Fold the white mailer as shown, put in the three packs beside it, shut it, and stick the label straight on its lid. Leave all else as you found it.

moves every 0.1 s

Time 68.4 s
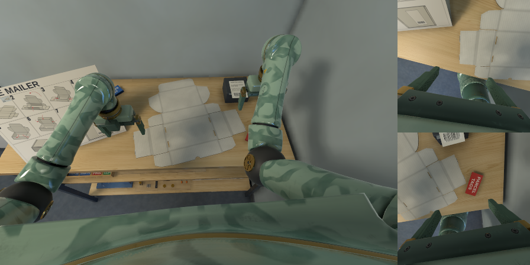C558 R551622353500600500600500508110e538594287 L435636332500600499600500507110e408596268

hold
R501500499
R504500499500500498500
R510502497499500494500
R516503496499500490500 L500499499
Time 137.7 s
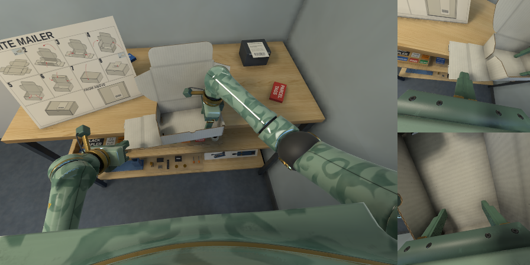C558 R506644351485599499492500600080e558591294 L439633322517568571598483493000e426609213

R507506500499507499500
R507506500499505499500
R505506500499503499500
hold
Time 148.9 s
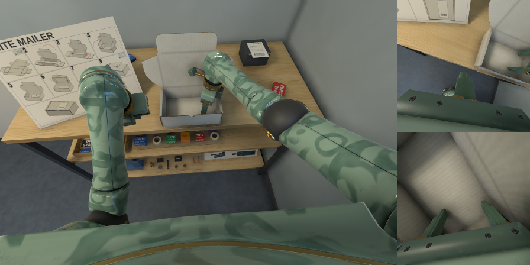C558 R508644371487599504530500596080e546576306 L453610334496591541599497517000e449607258

R502483499499499500500 L483507481
R500469497499492501500 L478507475
R498463493500485501500 L479506475
R498463492500481500500 L486504484
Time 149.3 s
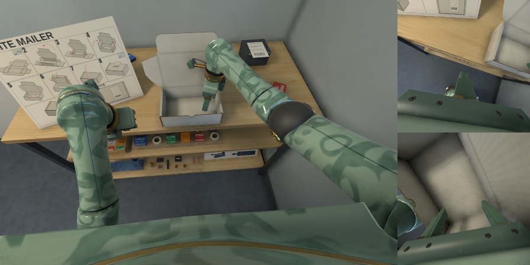C558 R508632369486599501516501599080e550577305 L445613324496591541599497517000e445610249

R499464493500480500507
R507464495500480499500
R519465497501480498500
R533466500501481497500
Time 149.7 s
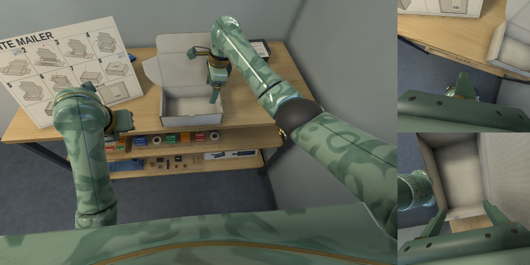C558 R512618367488599499488500599087e554576306 L444613324496591541599497517000e445610247

R544468503502482495500
R550468505502483494500
R550468506502483495500e533486506
R550467506503482495500e541478508
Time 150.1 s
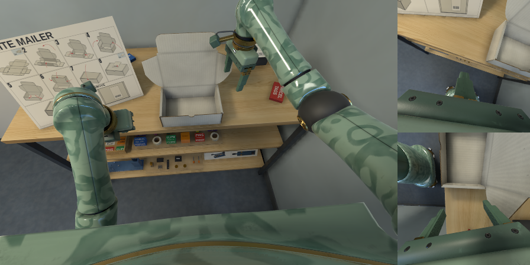C558 R532605369495600500463498593087e566573308 L444613324496591541599497517000e445610247

R550470506503482494500e545473507 L500500499
R549483508503483494500e537480502 Le496501499
R547499512504483494500e524494496
R545517516505483494500
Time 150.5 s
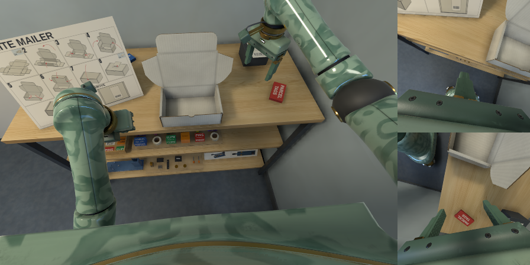C558 R552600373503600505441497581087e581566308 L444614324496591541599497517000e444611247

R545528519506483494500
R545533521506483493500
R545533521507483493500
R544534521507482493500
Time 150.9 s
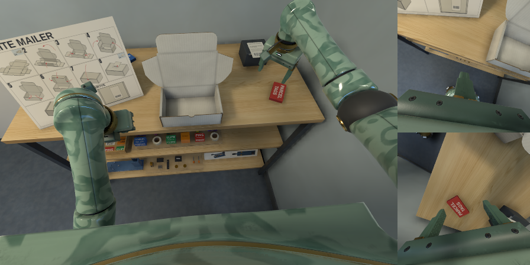C558 R571614382509598515423498564087e585570305 L444614324496591541599497517000e443610247

R544534521507482493500
R544534521507483494500
R541531520507484494500
R527519513505489496500
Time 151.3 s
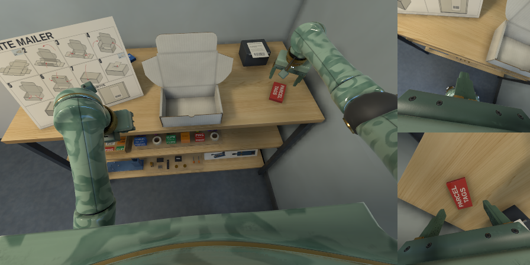C558 R588627390513596525410501543087e588569304 L444614324496591541599497517000e443610247

R510507505503496498500
hold
hold
hold
hold
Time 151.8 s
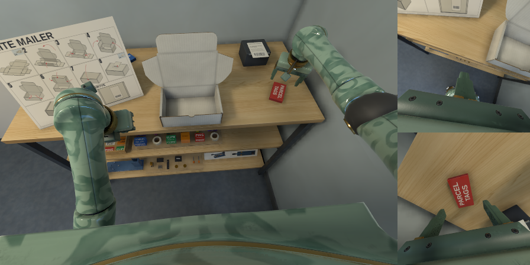C558 R589627390513595527409500542087e588570303 L444614324496591541599497517000e443611247

R500500499 L500499499
L500499498
R500500499
hold
hold
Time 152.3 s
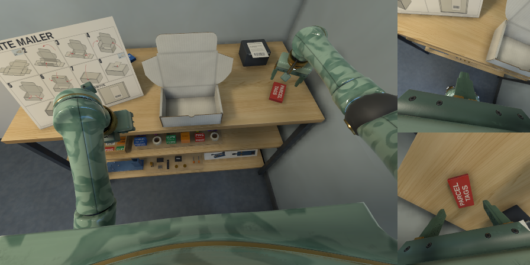C558 R589628390513595527409500542087e588570303 L444614324496591541599497517000e444611247

R501517499
R502533499500499500500
R502535499
R501527500
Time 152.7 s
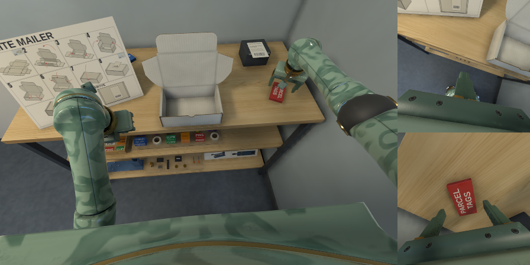C558 R589638390512596527409500542087e585571304 L444614323496591541599497517000e444611247

R500521499
R500517499
R501510500
R500503500
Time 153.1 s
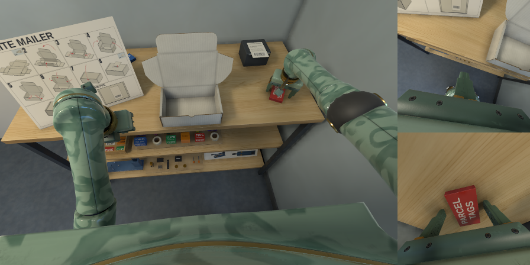C558 R590645390513596527409500541087e580571306 L444614324496591541599497517000e444611247

hold
R500500499500500500473
hold
hold
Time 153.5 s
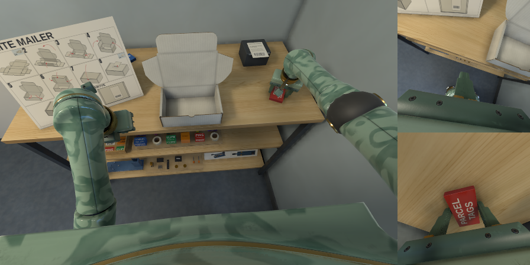C558 R590645390512595527409500541060e580571306 L444614324496591541599497517000e444611247

hold
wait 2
R501500500500500500497
hold
R500500500500500500497
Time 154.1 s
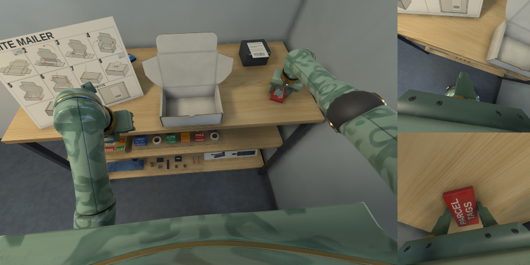C558 R590645390512596527409500541055e580571306 L444614324496591541599497517000e444611247

hold
R500500500500500500497
hold
R500488500
R500466500
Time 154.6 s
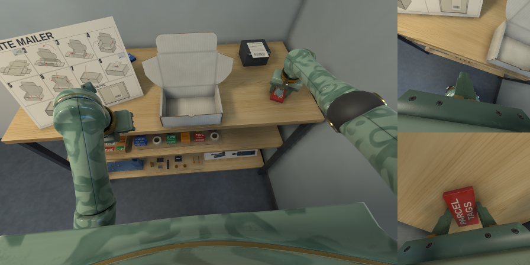C558 R590644390512596527409500541055e581571305 L444614323496591541599497517000e444611247

R491455495500499500500
R475462484500496500500
R461473476500494500500 L499500499
R455479473500493500500
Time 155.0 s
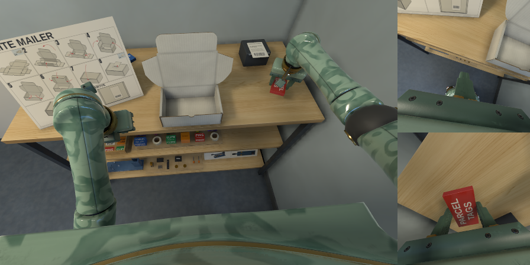C558 R581628385511595528407500537055e591575299 L444614324496591541599497517000e444611247

R453480472499492500500
R453481472499492500500
R452483474499492501500
R450487478499492501500
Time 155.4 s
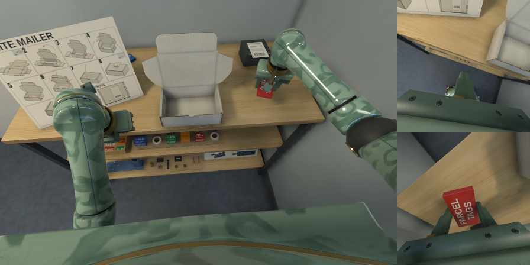C558 R562621374508595529404500527055e592579295 L444614323496591541599497517000e444611247

R447492485499492500500
R443497491500492500500
R442500495500492500500
R442501495500492501500
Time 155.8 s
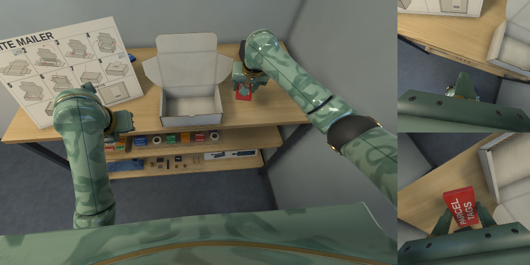C558 R539619370505595530401500516055e582581299 L444614323496591541599497517000e444611247

R443501495499492501500
R443501496500493501500
R443502496500493500500e459500507
R443501496500492500500
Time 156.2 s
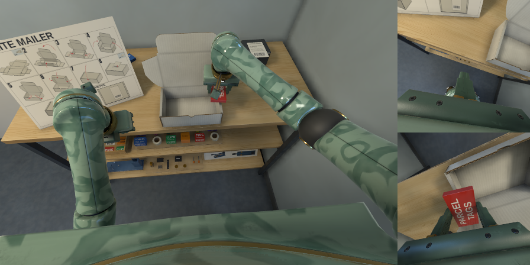C558 R515620368502596530400500505055e566581303 L444614323496591541599497517000e444611247

R443501495500492501500
R443500496501492501500
R456501496500494500500
R478499498500497500500
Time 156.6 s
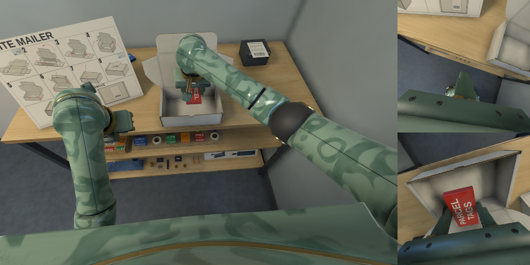C558 R493620367499596529400500494055e550577305 L444613323496591541599497517000e444611247

hold
R501499500
hold
R500510499
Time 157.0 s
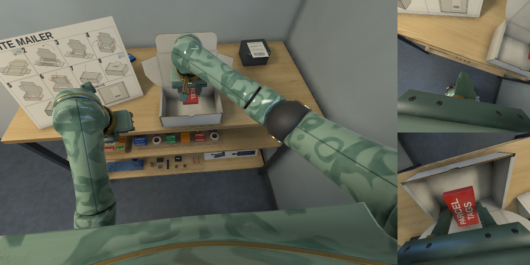C558 R492620367498596529400500494055e548577305 L444613323496591541599497517000e444611247

R500527499
R501541499
R501545498
R501540498
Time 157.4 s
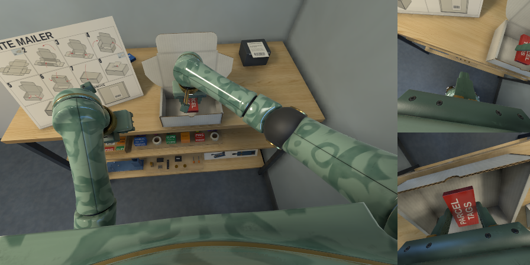C558 R492634367498596529400500494055e547580302 L444613323496591541599497517000e444611247

R501530498
R500517499501500500520
hold
R500501500
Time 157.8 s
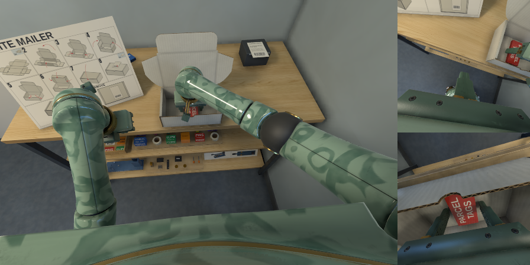C558 R492643366498595530400500494075e546581301 L444613323496591541599497517000e444611247

R500500500
hold
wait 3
R501499499
hold
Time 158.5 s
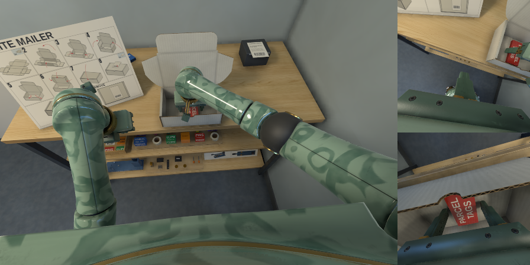C558 R492643366498595530400500494075e546581301 L444613323496591541599497517000e444611247

hold
hold
R500483500
R500467501
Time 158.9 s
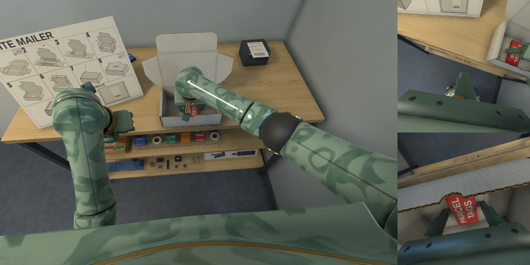C558 R492641366498595530400500494075e547581301 L444613323496591541599497517000e444610247

R500459501
R501460501
R500459501
R500462500
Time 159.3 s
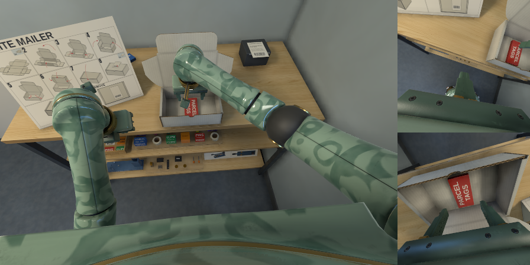C558 R492624367498595530400500494075e549578304 L444613323496591541599497517000e444611247

R500476500
hold
hold
hold
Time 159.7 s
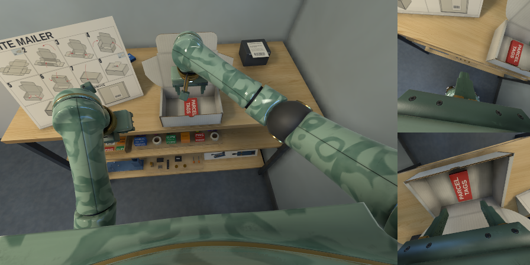C558 R492618367498595530400500494075e549577305 L444613323496591541599497517000e444611247

L501499500
R500499499 L503496504501502500500
L507491511503505500500e491498510
L512486518505508500500e484496517
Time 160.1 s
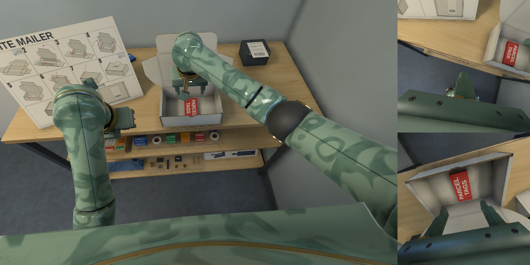C558 R492618367498595530400500494075e549577305 L446611326498590543599496512000e443610249

L517481524506511500500e479494524
L520476528507513501500e475490531
L522472529507515502500e470485537
L522471529506517503500e465479541
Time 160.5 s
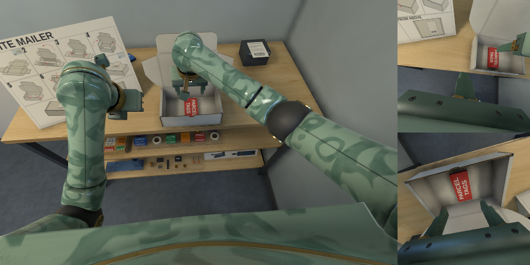C558 R492618367498595530400500494075e549577305 L455601338505586551600498493000e433606261

L520471527504518504500e461471543
L514472524502516505500e458464543
L506474521500514506500e455456541
L496476518497511508500e454450537
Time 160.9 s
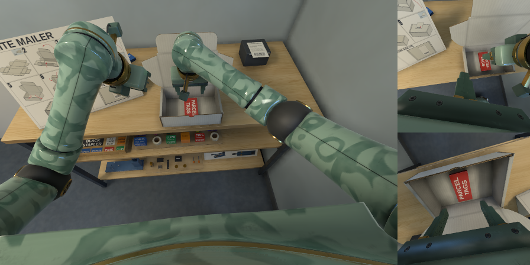C558 R492618367498595530400500494075e549577305 L459591348508586550596507472000e417592279

L484477515495507508500e454444532
L472477512493502507500e455440524
L461476510492497506500e456437515
L454474507491493505500e460437506
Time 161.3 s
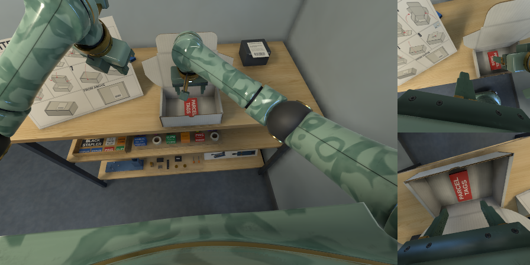C558 R492618367498595530400500494075e549577305 L446582353499591541594515470000e399568289

L450472503491490502500e463440498
L448470499492487500500e466444491
L449470496493485498500e470450486
L452470493494484496500e474458482
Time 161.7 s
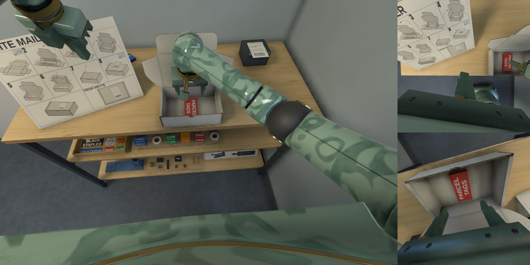C558 R492618367498595530400500494075e549577305 L425570353493595530599512488000e385545287

L458472491496484494500e479465482
L465475491497486494500e482471481
R500499500 L472479492498489494500e486476483
L478484493498491495500e490484486
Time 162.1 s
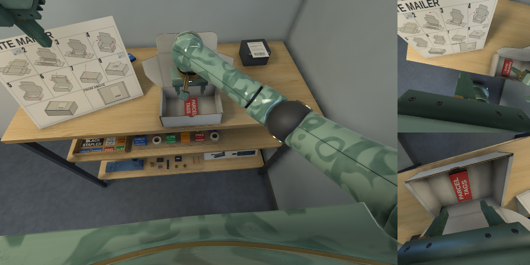C558 R492618367498595530400500494075e549577305 L411560350496597525600503506000e377532279

L486489494499494496500e494491491
L493494497499497498500e497495495
hold
hold
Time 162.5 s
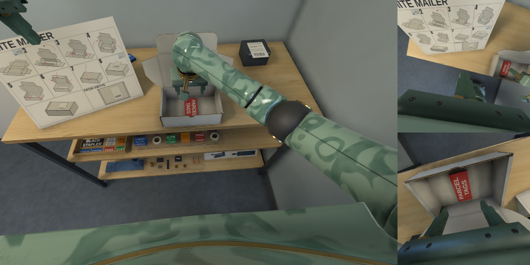C558 R492618367498595530400500494075e549577305 L408559349498597524599500511000e375530277

hold
hold
B500500499
B499502496
B498506492
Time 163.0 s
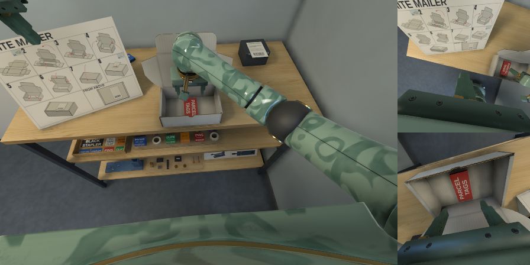C558 R492618367498595530400500494075e549577305 L408559349497597524599500511000e375530277

B497510488
B496513483
B495517478
B493520473
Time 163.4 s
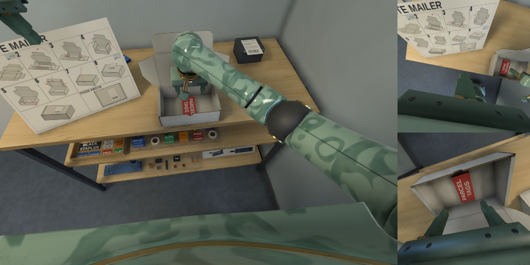C558 R492618367498595530400500494075e549577306 L408559349497597524599500511000e376530276

B492523469
B492527465
B491530461
B490533457
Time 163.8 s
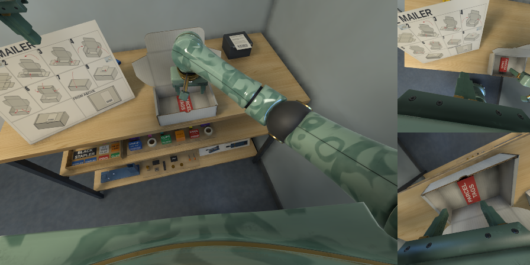C558 R492618367498595530400500494075e549577306 L408559349497597524599500511000e376530276

B489535454
B489538450
B488540447
B488543444
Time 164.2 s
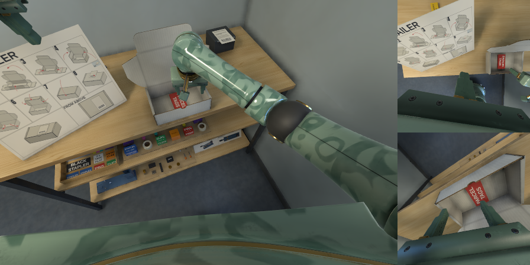C558 R492618367498595530400500494075e549577307 L408559349497597524599500511000e376530275

B487545442
B487546440
B486547438
B486549436
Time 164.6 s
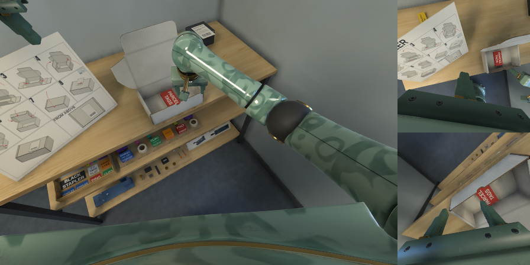C558 R492618367498595530400500494075e549577307 L408559349497597524599500511000e377530275

B486550434
B486551434
B485551433
B485551433
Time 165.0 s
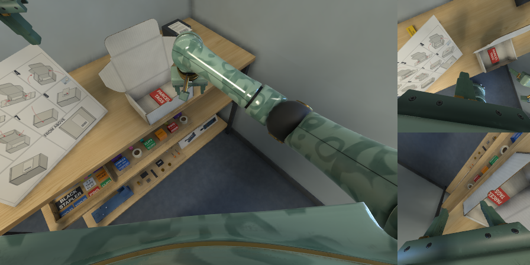C558 R492618367498595530400500494075e550577307 L408559349497597524599500511000e377530275

B486551433
B486551434
B486551434
B486550435
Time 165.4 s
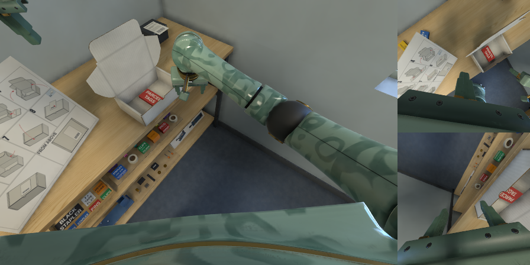C558 R492618367498595530400500494075e550577307 L408559349497597524599500511000e377530275

B486549437
B486547439
B487545441
B488543443
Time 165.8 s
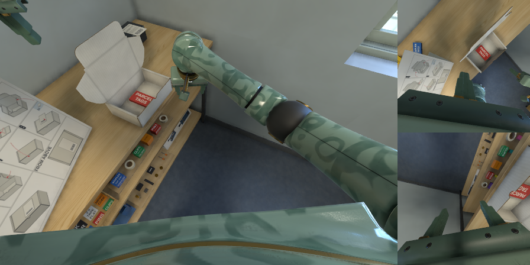C558 R492618367498595530400500494075e550577307 L408559349497597524599500511000e377530275

B488541446
B488539449
B489537452
B490534456
